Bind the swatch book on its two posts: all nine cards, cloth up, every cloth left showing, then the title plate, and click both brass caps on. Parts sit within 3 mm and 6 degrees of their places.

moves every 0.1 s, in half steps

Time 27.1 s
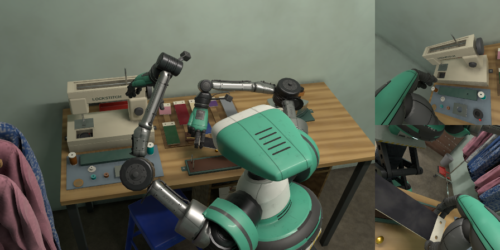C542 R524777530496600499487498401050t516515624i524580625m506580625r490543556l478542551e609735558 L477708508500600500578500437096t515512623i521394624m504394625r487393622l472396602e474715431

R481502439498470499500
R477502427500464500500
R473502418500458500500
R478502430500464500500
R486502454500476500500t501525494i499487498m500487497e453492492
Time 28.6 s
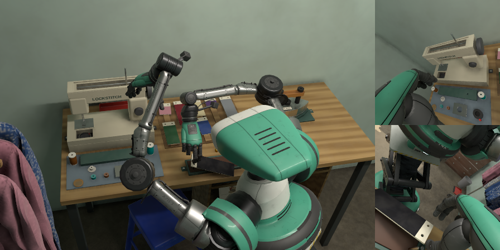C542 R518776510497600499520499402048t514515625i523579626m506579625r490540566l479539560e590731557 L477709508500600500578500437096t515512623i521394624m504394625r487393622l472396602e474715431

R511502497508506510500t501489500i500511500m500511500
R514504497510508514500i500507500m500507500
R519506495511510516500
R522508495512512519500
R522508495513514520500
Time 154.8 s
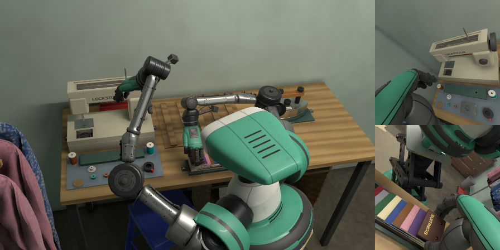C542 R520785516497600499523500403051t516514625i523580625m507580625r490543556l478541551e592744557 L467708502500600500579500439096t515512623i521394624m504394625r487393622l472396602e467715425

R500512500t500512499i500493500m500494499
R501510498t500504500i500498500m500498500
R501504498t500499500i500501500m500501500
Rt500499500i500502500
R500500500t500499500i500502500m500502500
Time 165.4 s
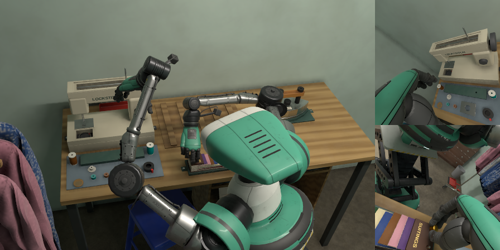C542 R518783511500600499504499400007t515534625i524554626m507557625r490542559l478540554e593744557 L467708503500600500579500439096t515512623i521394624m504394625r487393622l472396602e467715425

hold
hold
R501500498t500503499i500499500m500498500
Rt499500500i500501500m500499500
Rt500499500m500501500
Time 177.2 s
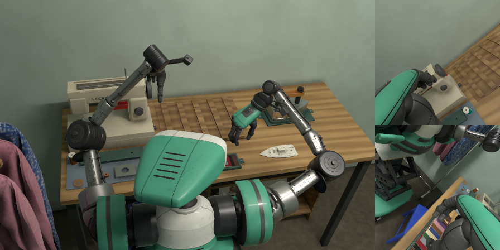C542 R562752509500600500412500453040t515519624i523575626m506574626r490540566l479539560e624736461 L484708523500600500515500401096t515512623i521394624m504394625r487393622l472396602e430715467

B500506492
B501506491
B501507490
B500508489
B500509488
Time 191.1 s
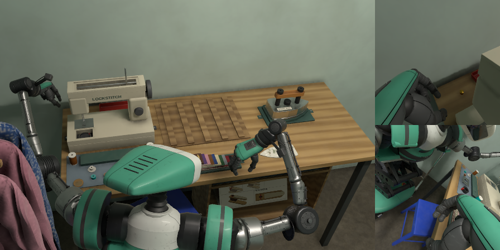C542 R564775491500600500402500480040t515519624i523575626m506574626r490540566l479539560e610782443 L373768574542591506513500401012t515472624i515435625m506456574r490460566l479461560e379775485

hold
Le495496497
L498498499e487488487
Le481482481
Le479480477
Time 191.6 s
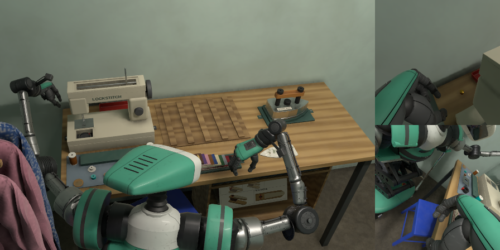C542 R564775491500600500402500480040t515519624i523575626m506574626r490540566l479539560e610782443 L373769575542591505512500401012t515472624i515435625m506456574r490460566l479461560e377774483

Le482482479
Le484480481
Le486480482
Le487480483
Le490480486
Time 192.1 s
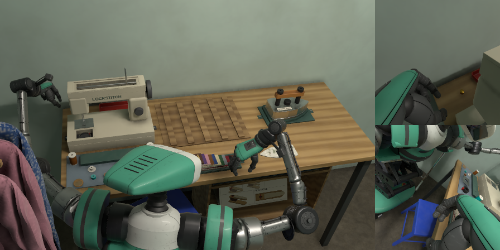C542 R564776491500600500402500480040t515519624i523575626m506574626r490540566l479539560e610783443 L373769575542591505512500401012t515472624i515435625m506456574r490460566l479461560e373768478

Le491478488
Le492482486
Le493482489
Le492480486
Re500498500 Le496478488
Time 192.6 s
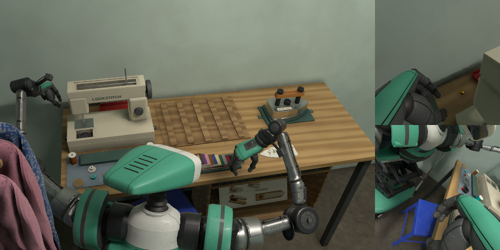C542 R564776491500600500402500480040t515519624i523575626m506574626r490540566l479539560e610782443 L373769575542591505512500401012t515472624i515435625m506456574r490460566l479461560e371763475

Le499482490
Re499502502 Le499480490
hold
hold
hold
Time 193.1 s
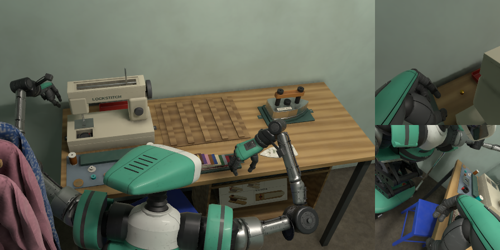C542 R564776491500600500402500480040t515519624i523575626m506574626r490540566l479539560e610783443 L373769575542591505512500401012t515472624i515435625m506456574r490460566l479461560e371759473

hold
L504502505500500496500
L509508512501500491500e506496506
L517518525501500487500
L524522534503500480500
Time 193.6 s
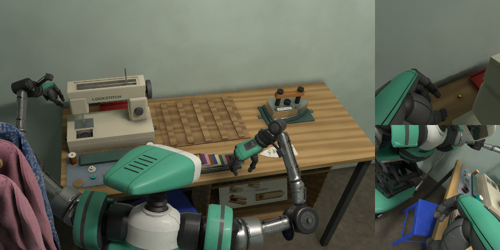C542 R564776491500600500402500480040t515519624i523575626m506574626r490540566l479539560e610783443 L376771579548587506512500401012t515472624i515435625m506456574r490460566l479461560e372759474

L529526541503502476500
L529530541503502476500
L527532533504502479500
L523532524503502483500
L520530517505504489500
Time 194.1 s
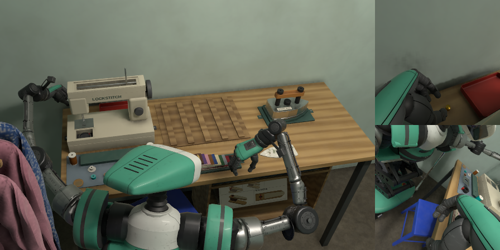C542 R564776491500600500402500480040t515519624i523575626m506574626r490540566l479539560e610783443 L384779587564577506510500400012t515472624i515435625m506456574r490460566l479461560e377763481

L518532513505504492500
L516532512504504493500
L516532512503504492500
L516530512503504492500
L515528509503504492500
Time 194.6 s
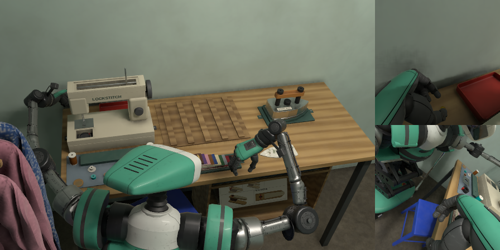C542 R564776491500600500402500480040t515519624i523575626m506574626r490540566l479539560e610783443 L388787591570572506506503400012t515472624i515435625m506456574r490460566l479461560e378768484

L510518506503504495500
L507512504502502497500
hold
hold
hold
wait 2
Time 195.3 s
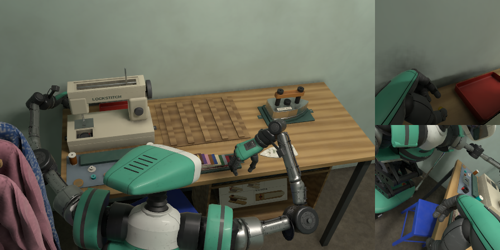C542 R564776491500600500402500480040t515519624i523575626m506574626r490540566l479539560e610783443 L390790592571570506505503400012t515472624i515435625m506456574r490460566l479461560e379770485

L503506499
L504512500
L507520500
L509524501
L504524500
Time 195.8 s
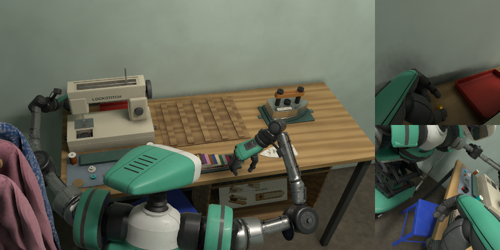C542 R564776491500600500402500480040t515519624i523575626m506574626r490540566l479539560e610783443 L391794592571570506505504400012t515472624i515435625m506456574r490460566l479461560e378772484

L503520499
L500516500
L500512500
L500508500
L500506500
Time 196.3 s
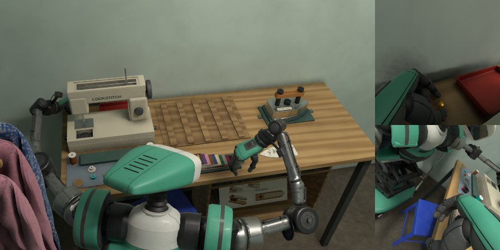C542 R564776491500600500402500480040t515519624i523575626m506574626r490540566l479539560e610783443 L391798592571570506505503400012t515472624i515435625m506456574r490460566l479461560e378774484

hold
hold
hold
L501502498
L503506499
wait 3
Lt500494500i500503500
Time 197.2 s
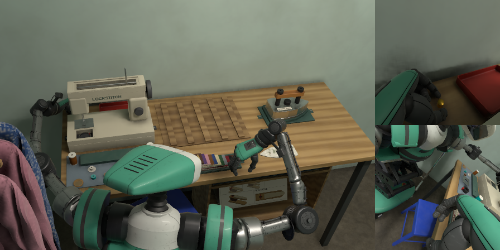C542 R564776491500600500402500480040t515519624i523575626m506574626r490540566l479539560e610783443 L392799592571570506505503400011t515472624i515435625m506456574r490460566l479461560e378774484

hold
hold
L500498500t499495500i500503501
Lt499496500i500503501
Lt499495500i500505500
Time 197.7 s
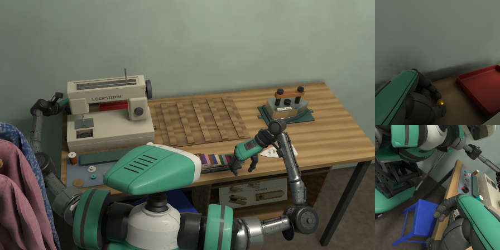C542 R564776491500600500402500480040t515519624i523575626m506574626r490540566l479539560e610783443 L392799592571570506505503400003t516465625i515438626m506456574r490460566l479461560e378774484

Lt500498499i501504499
Lt500495498i501506498m500500497r500500498l500500498
Lr500500497
Lt500493498m500500497r500500497l501500497
Lm500500497r500500497
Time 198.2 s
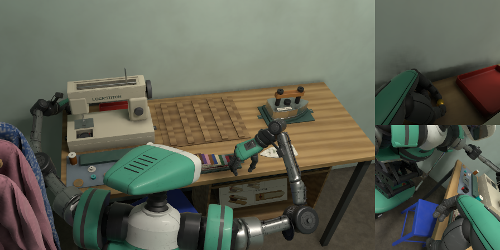C542 R564776491500600500402500480040t515519624i523575626m506574626r490540566l479539560e610783443 L392799592571570506505503400002t515465624i516440626m506456572r490460563l479461558e378774484

Lm500500497r500499498l500499498
Li501506499r500499498
hold
L500496500e500490500
L500488500
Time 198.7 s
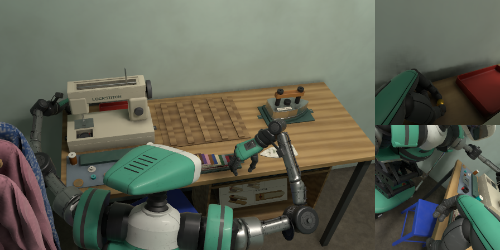C542 R564776491500600500402500480040t515519624i523575626m506574626r490540566l479539560e610783443 L392799592571570506505503400002t515464624i516440626m507456569r490459561l478460556e378773484

L498478499
L499470497
L496462495
L490454494500498504500
L481448488497496508500
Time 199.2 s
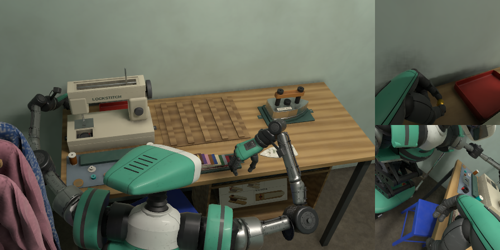C542 R564776491500600500402500480040t515519624i523575626m506574626r490540566l479539560e610783443 L391790591570571506505503400001t515464624i516440626m507456569r490459561l478460556e378770484

L474444481495494511500t501494499l501500499
L469444478494492513500
L466444474496492514500
L467444470497494517500
L468442464496496518500
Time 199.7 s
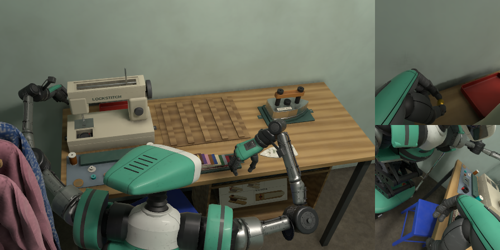C542 R564776491500600500402500480040t515519624i523575626m506574626r490540566l479539560e610783443 L382776586561579508511501401002t515464625i516440626m507456569r490459561l479460555e375763480

L471444459496498521500
L475448456496500521500
L479452459497500520500e489474479
L482460468498500515500
L488472478498500511500
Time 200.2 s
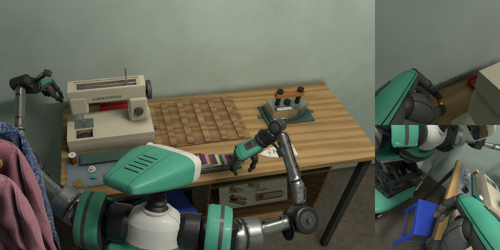C542 R564776491500600500402500480040t515519624i523575626m506574626r490540566l479539560e610783443 L375764575546589506513500401001t515464625i516440626m507456569r490459561l479460555e372757474

L494486487499500506500
Lt502494498m500500499
hold
hold
R499494497 L501492498
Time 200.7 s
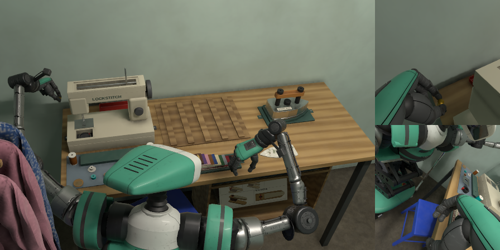C542 R564776491500600500402500480040t515519624i523575626m506574626r490540566l479539560e610783443 L374762574544590506513500401001t517464625i516440626m507456568r490459561l479460555e372756473

R500480496e498480496 L500476496e504494505
R500462496503500499500e496460491 L499458494503500499500e506482506
R499448494e493446489 L498444492e511466505
R499444494e491444492 L499440494502500501500e518456509
R499444497e490442494 L500442500e521448508
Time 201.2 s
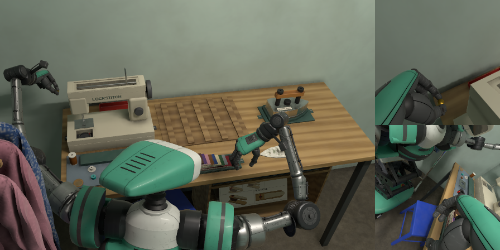C542 R564765490501600501402501480040t515519624i523575626m506574626r490540566l479539560e608773441 L374750572544590507513502401001t517464625i516440626m507456568r490459561l479460555e375750475

R500454500e492446490 L502454501e518450504
R499460502e493448489 L500462500e517452503
R500458500e493448489 L500460500e520450503
R502458501e492448490 L500458500e521446504
R502460501e493448489 L502460501e522446502
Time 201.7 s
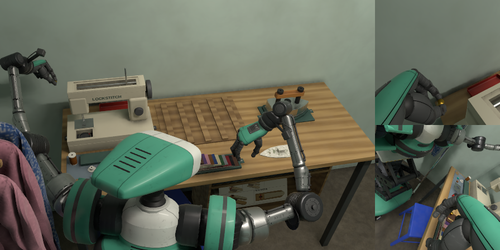C542 R564753490501600501402501480040t515519624i523575626m506574626r490540566l479539560e606758439 L374738573544590507512502401001t517464625i516440626m507456568r490459561l479460555e380736476

R501462503e493448489 L501464503e526444504
R499464502e493448489 L500468504499500502500e529442506
R501474503498500499500e494452487 L501478506497500501500e527446502
R501488503497500501500e496470491 L502492504e521466504
R501500503 L501502503
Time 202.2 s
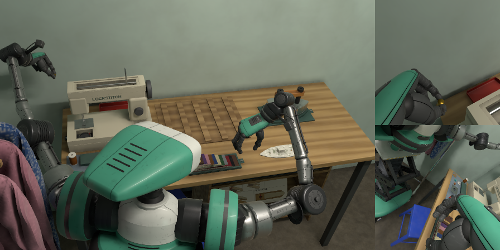C542 R564745491501600500402500480040t515519624i523575626m506574626r490540566l479539560e604746436 L374731573544590506512501401001t517464625i516440626m507456568r490459561l479460555e386722477

L501506503t500495499
hold
hold
hold
hold
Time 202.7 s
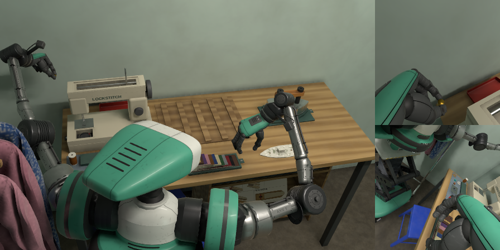C542 R564746491500600499402500480040t515519624i523575626m506574626r490540566l479539560e604747436 L374732574544590506512500401002t516465625i516440626m507456568r490459561l479460555e386723477

hold
Le494486494
Re499500502
L499494497e491484492
Le492488495
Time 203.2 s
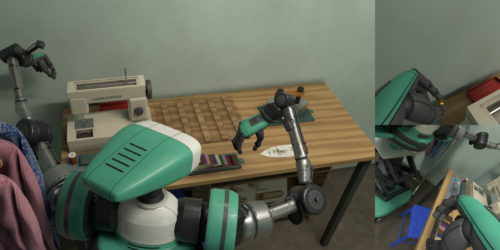C542 R564746491500600499402500480040t515519624i523575626m506574626r490540566l479539560e604747436 L375733574543590505512500401002t516465625i516440626m507456568r490459561l479460555e385722476

L497492501
Re502500501 Le496488495
hold
R500498500e502498501 Le495488492
Re499500502
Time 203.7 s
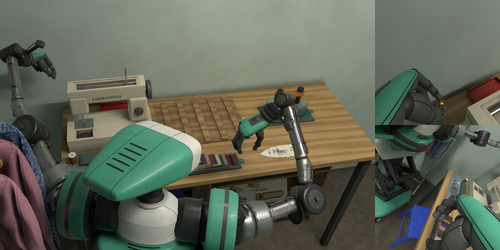C542 R564746491500600500402500480040t515519624i523575626m506574626r490540566l479539560e604746436 L374732574544590506512500401002t516465625i516440626m507456568r490459561l479460555e384718474

Re499500502 Le499486494
hold
hold
hold
L509496501501504503500
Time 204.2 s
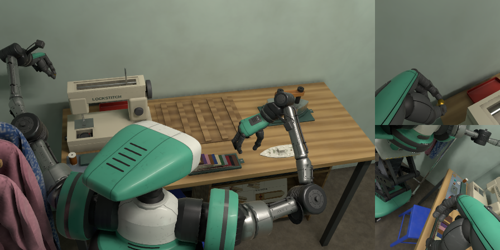C542 R564746491500600499402500480040t515519624i523575626m506574626r490540566l479539560e604746436 L374732574544590506512500401002t516465625i516440626m507456568r490459561l479460555e384717473

L522492502500506507500
L543488503502512513500e498488496
L558484505501518517500e507484497
L572480505502524523500
L582478508501526524500
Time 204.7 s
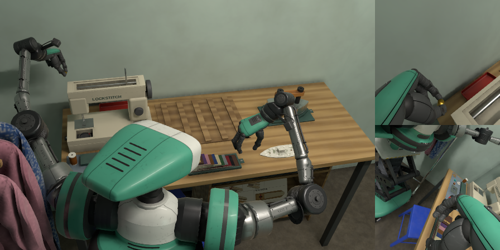C542 R564746491500600500402500480040t515519624i523575626m506574626r490540566l479539560e604746435 L388729575530595501496502400002t516465625i516440626m507456568r490459561l479460555e385714473

L585480508501526524500
L586478506502526523500
L586474497506528518500
L590468488507530511500e512480503
L593464480507532504500
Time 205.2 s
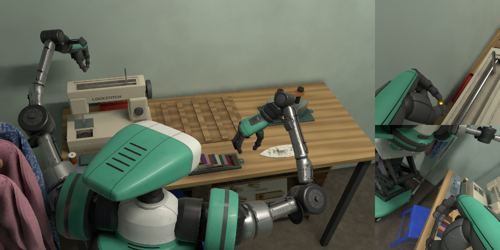C542 R564746491500600500402500480040t515519624i523575626m506574626r490540566l479539560e604746436 L408723575515599499474503404002t516465625i516440626m507456568r490459561l479460555e391710476

L596462475506534499500
L598460471508536495500
L594462469508536495500
L594462469508534495500
L596464470507534497500e523484505
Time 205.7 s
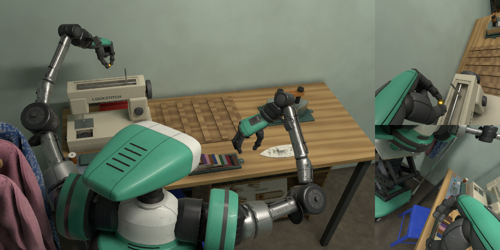C542 R564746491500600500402500480040t515519624i523575626m506574626r490540566l479539560e604746436 L433713568516599501445510417002t516465625i516440626m507456568r490459561l479460555e394708476

L596478467505532496500
L589496466501528494500
L579526464499524494500
L573548463496520495500
L571562462493518496500
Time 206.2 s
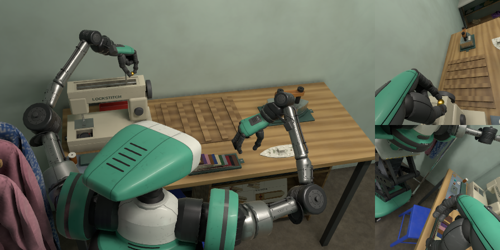C542 R564746491500600500402500480040t515519624i523575626m506574626r490540566l479539560e604746436 L456716558520598498427513433002t516465625i516440626m507456568r490459561l479460555e395709478

L572568460492516497500e489522503
L570572459492516497500
L570572459493516496500
L569572461493516496500
L569572461493516496500
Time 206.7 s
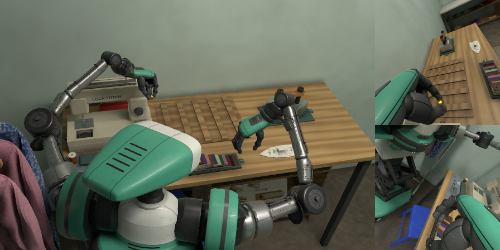C542 R564746491500600500402500480040t515519624i523575626m506574626r490540566l479539560e604746436 L475735547521597488418511444002t516465625i516440626m507456568r490459561l479460555e393717480

L569572461492516497500e510524511
L570572459492516497500e517522515
L570572459493516496500e520526517
L569574461493516496500e523532519
L568570462492514497500e527528517
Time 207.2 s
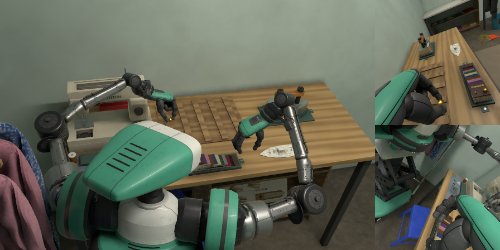C542 R564746491500600500402500480040t515519624i523575626m506574626r490540566l479539560e604746436 L495756536521595478410510457002t516465625i516440626m507456568r490459561l479460555e398724484

L564568462490512496500e529530518
L557558465487508494500e528530515
L547552470481502493500e525532513
L537538478475494491500
L528536482470490491500t499494498
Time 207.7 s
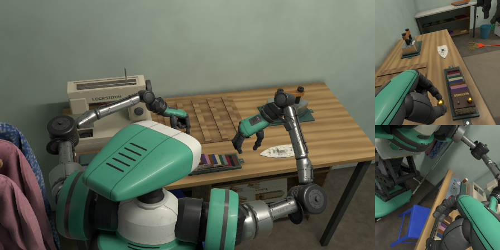C542 R564746491500600500402500480040t515519624i523575626m506574626r490540566l479539560e604746436 L508770527526589461410508457002t516465625i516440626m507456568r490459561l479460555e405731488

L526532485468488492500
L523530486468488492500
L521528485470490491500
L518524486474490493500
L514518490480494495500
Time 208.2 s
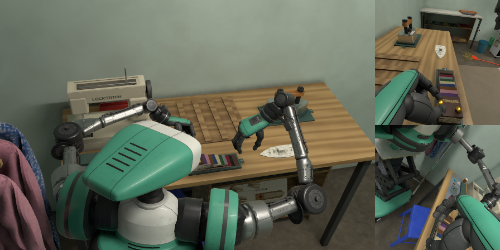C542 R564746491500600500402500480040t515519624i523575626m506574626r490540566l479539560e604746436 L514776522536573442415501448002t515465625i516440626m507456568r490459561l479460555e408740489

L508510495489496495500
L504504498495498497500
hold
hold
Lt501494499
L500502500
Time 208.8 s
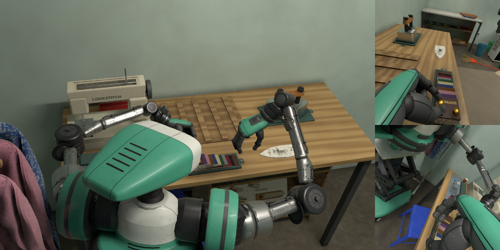C542 R564746491500600500402500480040t515519624i523575626m506574626r490540566l479539560e604746436 L515777522538570440415500447002t515465625i516440626m507456568r490459561l479460555e408742489

L501506494
L503514488
L502516485498500499500e496502500
L504516486
L503512492
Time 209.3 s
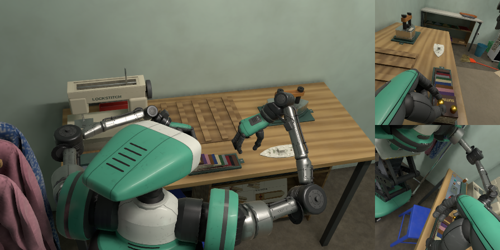C542 R564746491500600500402500480040t515519624i523575626m506574626r490540566l479539560e604746436 L516781519538570440415500447002t515465625i516440626m507456568r490459561l479460555e408743488

L499510497
L498508499
L500506500
L500506500
L500506500
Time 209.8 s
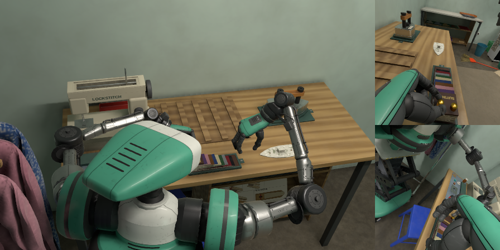C542 R564746491500600500402500480040t515519624i523575626m506574626r490540566l479539560e604746436 L516783519538570440415500447002t515465625i516440626m507456568r490459561l479460555e408744488

L500504500
L500502500
L500502500
Lt502494498
hold
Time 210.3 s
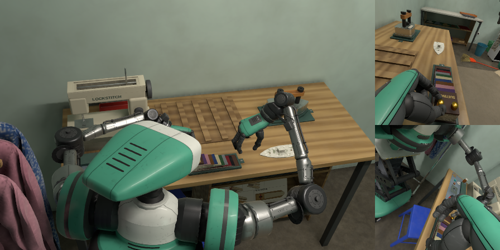C542 R564746491500600500402500480040t515519624i523575626m506574626r490540566l479539560e604746436 L516784519538570440415500447002t516465625i516440626m507456568r490459561l479460555e408744488

hold
Lt500497499i500503499
Lt499500500i500501500
Lt499501500i500499500
Lt500502500i500498500
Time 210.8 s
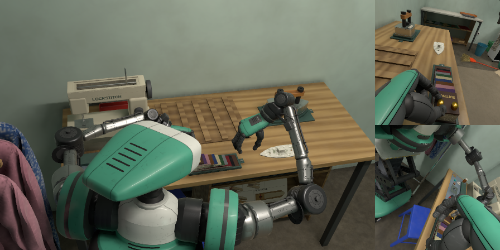C542 R564746491500600500402500480040t515519624i523575626m506574626r490540566l479539560e604746436 L516784519538570440415500447003t516466625i516439626m507456568r490459561l479460555e408744488

Lt500502500i500498500
Lt500503500i500497500
Lt500503500m500500502r500500501l500500501
Li500500499r500500502l500501502
Lt500500499m500500502l500501504
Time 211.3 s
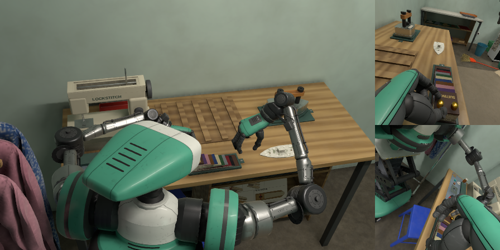C542 R564746491500600500402500480040t515519624i523575626m506574626r490540566l479539560e604746436 L516784519538570440415500447008t516470625i516436626m507456569r490459562l479460556e408744488

Lm500500502r500500502l500501503
Lm500500502r500500502
Lt499500500m500500502r500500502l500500501
L500496500m500500502r500500502
L500490500i499501500m500500502
L501488498502500501500r500501501
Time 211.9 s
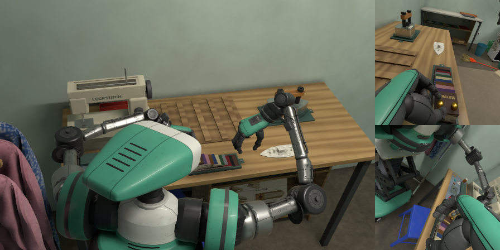C542 R564746491500600500402500480040t515519624i523575626m506574626r490540566l479539560e604746436 L516783519538570440415500447007t515469624i516437625m507456573r490459565l478461559e408744488

L499490497507500504500
L500494496514500508500
L502494497520500513500
L503494495525500516500
L503492495527500517500
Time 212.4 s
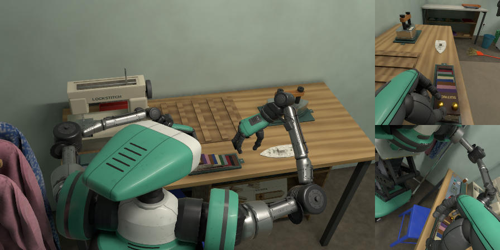C542 R564746491500600500402500480040t515519624i523575626m506574626r490540566l479539560e604746436 L516782519533579448415500447007t515469624i515438625m507456574r490460566l478461559e407738489

L503492495526500519500m500500501e503446499
L503492495527500517500e506444499
L503494495527500517500e511444497
L503494495527500517500
L504494493527500517500
